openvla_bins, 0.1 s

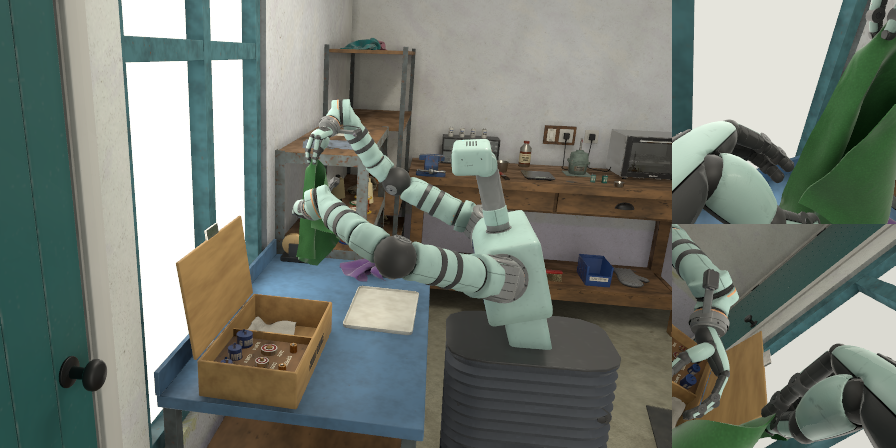R -66 -183 1697, -28 96 -1, -45 -14 -88, 0, tips 9 34 105, 18 39 104, 3 40 106. L -64 -26 1647, 34 30 89, 91 15 -40, 40, tips 13 -13 104, 18 -65 105, 3 -66 105. Base. Camera 758, 3 -96 -28

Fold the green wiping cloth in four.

128 128 128 128 128 128 0 128 128 128 128 128 128 128 128 128 128 129 134 128 131 129 126 128 128 128 128 128 128 128 128 128 128 128 128
